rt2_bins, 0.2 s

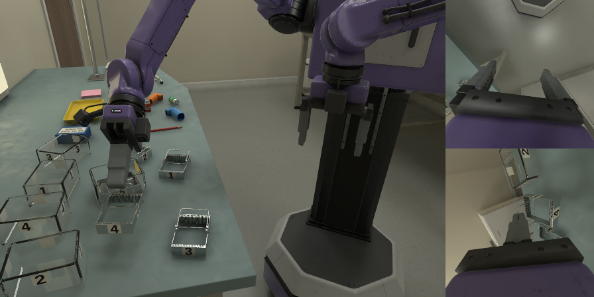R 670 -372 125, 72 34 -61, -55 -26 -79, 1. L 420 -60 146, 0 0 -100, 0 100 0, 94. Camera 1010 -24 431, -80 -36 -47, -41 91 0

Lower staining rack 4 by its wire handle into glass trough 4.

0 131 116 138 128 128 99 255 128 128 128 128 128 128 0
